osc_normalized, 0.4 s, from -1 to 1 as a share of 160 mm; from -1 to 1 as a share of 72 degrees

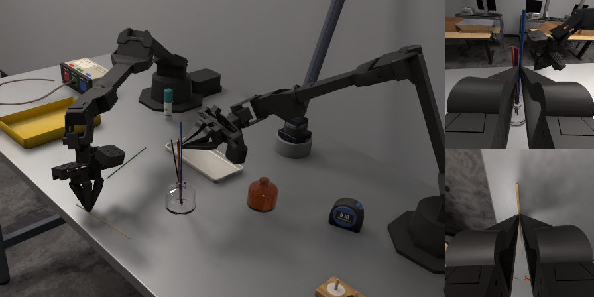R 588 -98 15, 15 34 -93, -97 -14 -21, 2. L 405 15 160, 95 -17 -26, -17 -99 1, 2. Camera 1062 784 729, -62 -62 -49, -73 68 6

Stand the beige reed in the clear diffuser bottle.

[0.000, 0.000, 0.000, 0.000, 0.000, 0.000, 1.00, -0.007, 0.004, -0.138, -0.010, 0.012, -0.002, 1.00]
